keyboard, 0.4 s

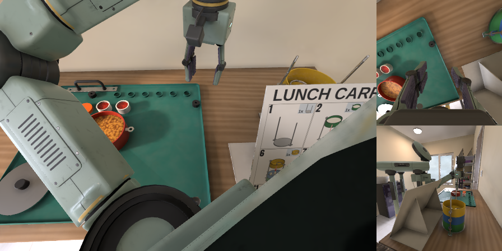R 38 257 337, 0 100 1, 93 0 -38, 56. Base. Head -33 55. Camera 437, 0 82 58, 100 0 0

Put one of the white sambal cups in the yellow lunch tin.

> a89 f35 w12 q9
